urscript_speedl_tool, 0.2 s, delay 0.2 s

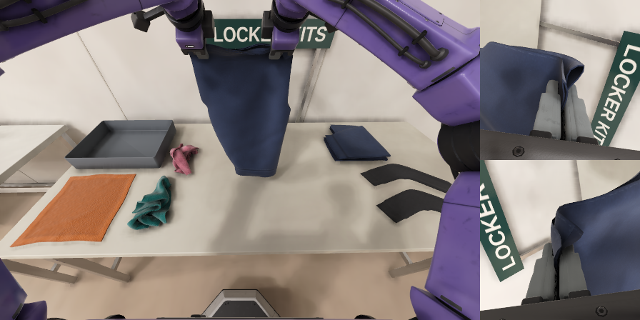R 93 109 506, 1 64 77, -1 77 -64, 8. L -99 108 507, 2 64 77, 1 -77 64, 8. Base. Head 0 46. Camera 1431, 0 72 70, 100 0 0

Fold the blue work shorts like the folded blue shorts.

speedl(in_tool([0.000, 0.000, 0.000, 0.00, 0.00, 0.00]), a=5) # right
rq_move(244) # right
speedl(in_tool([0.000, 0.000, 0.000, 0.00, 0.00, 0.00]), a=5) # left
rq_move(243) # left
set_base([-0.001, 0.000, 0.00])
set_head([0.00, 0.00])
